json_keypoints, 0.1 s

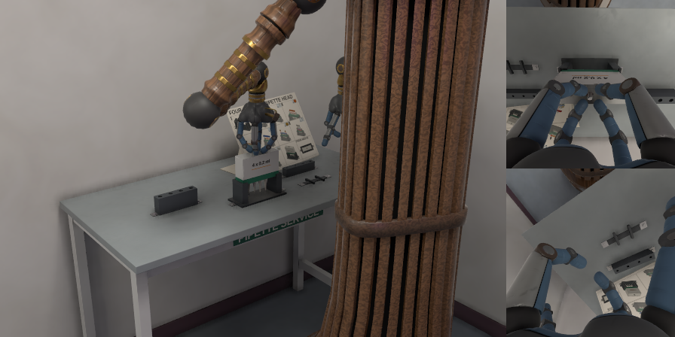R 533 -74 168, 0 0 -100, 77 64 0, 26, tips 0 -23 163, 146 0 157, 0 23 163, -146 0 158. L 422 304 192, 0 1 -100, -93 36 1, 27, tips 0 25 177, 22 0 176, 0 -21 176, -22 0 176. Base. Camera -1630 801 909, 91 -21 -35, -23 -97 -1
{"right": {"points": [532.6, -73.5, 288.1, 515.2, -88.6, 168.1, 551.0, -59.0, 168.1], "thumb": [0.0, -23.1, 162.8], "index": [146.0, 0.0, 157.3], "middle": [0.0, 22.9, 162.8], "ring": [-145.9, 0.0, 157.7]}, "left": {"points": [422.3, 303.6, 311.7, 400.0, 312.6, 191.9, 443.6, 295.9, 191.6], "thumb": [0.0, 24.9, 176.6], "index": [21.6, 0.2, 176.1], "middle": [-0.3, -21.4, 176.4], "ring": [-22.0, -0.3, 176.4]}, "base": [0.0, 0.0, 0.000]}

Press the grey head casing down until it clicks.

{"right": {"points": [532.8, -73.0, 288.6, 515.5, -88.2, 168.6, 551.1, -58.7, 168.7], "thumb": [0.0, -22.5, 162.7], "middle": [0.0, 23.4, 162.6], "ring": [-145.8, 0.0, 157.8]}, "left": {"points": [423.3, 304.0, 302.8, 414.4, 307.7, 182.8, 433.1, 300.5, 182.9], "thumb": [0.0, 9.9, 169.6], "index": [1.6, 0.2, 164.1], "middle": [-0.3, -0.4, 164.4], "ring": [-2.0, -0.3, 164.4]}, "base": [0.1, -0.1, 0.000]}
